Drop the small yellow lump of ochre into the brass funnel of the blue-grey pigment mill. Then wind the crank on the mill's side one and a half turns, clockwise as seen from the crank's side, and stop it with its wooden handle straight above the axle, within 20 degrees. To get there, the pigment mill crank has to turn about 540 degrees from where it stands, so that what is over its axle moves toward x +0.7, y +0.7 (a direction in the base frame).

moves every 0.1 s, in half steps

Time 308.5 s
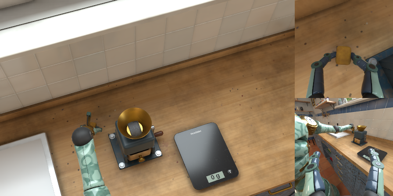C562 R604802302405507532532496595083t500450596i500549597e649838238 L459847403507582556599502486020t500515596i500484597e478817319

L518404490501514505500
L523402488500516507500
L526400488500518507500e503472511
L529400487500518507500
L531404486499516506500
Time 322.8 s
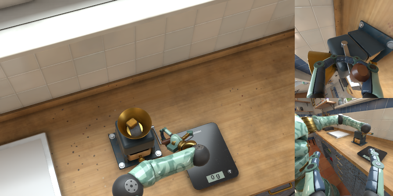C562 R605802301405507532532496595083t500450596i500549597e649838238 L518824388435546560517586453000t500505584i500499584e493791330

L475452555t500498499i500503498
L473466558t500499499i500502498
L476480553
L480492542
L484498530
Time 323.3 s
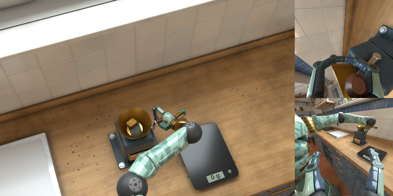C562 R605802301405507532532496595083t500450596i500549597e649838238 L512816403434546560517586453000t500506584i500498584e497789331

L492500518
L495500509
hold
hold
L509498501i500502499
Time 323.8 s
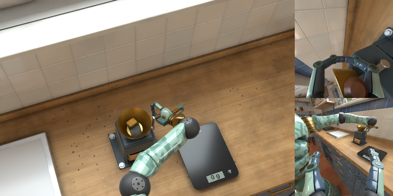C562 R605802301405507532532496595083t500450596i500549597e649838238 L510816406435546560517587453000t500506584i500498584e498789331

L520498505t500506506i500495506
L536498510t500524514i500473515
L550496513t500542512i500455513
L568488508t500537505i500460506
L580480499i500474497
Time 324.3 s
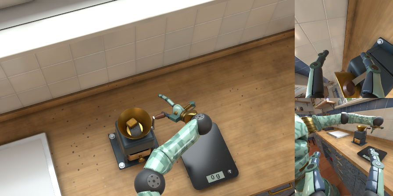C562 R604802302405507532532496595083t500450596i500549597e649838238 L520816409435546560517586453060t500537600i500466601e511790334

L577474488
L567470481
L548474482
L530482488i500500499
L517490491i500501500
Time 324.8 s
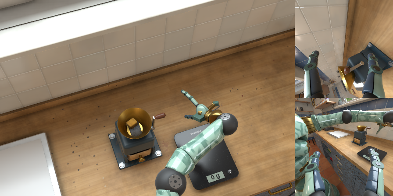C562 R605802301405507532532496595083t500450596i500549597e649838238 L539809406435546560517586453083t500550596i500450597e524787333

L506496494t500499500
hold
L498498496
hold
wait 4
L495498497
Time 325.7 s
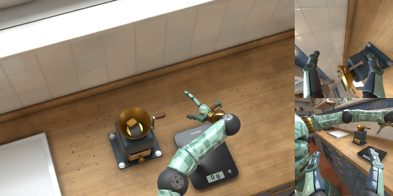C562 R605802301405507532532496595083t500450596i500549597e649838238 L540809406435546560517586453083t500549596i500451597e524787333

hold
hold
hold
hold
hold
